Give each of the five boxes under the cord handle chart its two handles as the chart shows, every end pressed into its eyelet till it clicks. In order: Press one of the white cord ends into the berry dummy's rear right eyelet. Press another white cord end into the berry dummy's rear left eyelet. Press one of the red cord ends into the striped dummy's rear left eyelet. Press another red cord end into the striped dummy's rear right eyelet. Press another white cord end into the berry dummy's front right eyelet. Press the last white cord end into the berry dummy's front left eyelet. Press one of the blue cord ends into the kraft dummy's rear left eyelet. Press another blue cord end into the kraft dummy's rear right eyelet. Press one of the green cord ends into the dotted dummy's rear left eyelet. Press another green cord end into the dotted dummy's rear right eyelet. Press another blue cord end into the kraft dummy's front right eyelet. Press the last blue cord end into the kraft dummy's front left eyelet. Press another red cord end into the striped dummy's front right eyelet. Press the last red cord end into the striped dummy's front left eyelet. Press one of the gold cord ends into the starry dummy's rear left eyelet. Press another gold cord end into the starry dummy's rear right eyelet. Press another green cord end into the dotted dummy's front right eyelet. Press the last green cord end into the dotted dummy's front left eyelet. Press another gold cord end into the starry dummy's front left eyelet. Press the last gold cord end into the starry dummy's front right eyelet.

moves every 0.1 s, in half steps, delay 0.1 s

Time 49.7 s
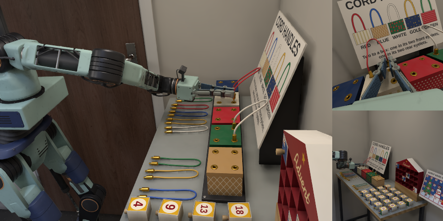C527 R543614496594507465465500406010e450565450

R500516500
R500516500
R500514502
R500514500
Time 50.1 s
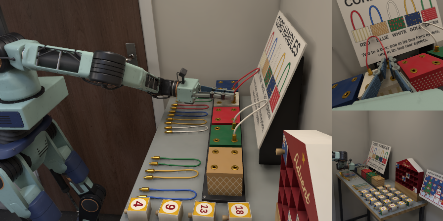C527 R543617496594507465465500406010e450567451

R502512500
R500510498500500500500
hold
hold
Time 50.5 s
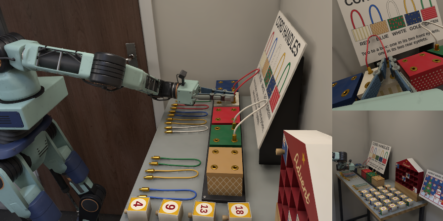C527 R543618496594506466465500406010e450568452

R502514498
R502520498
R502524500
R502526500
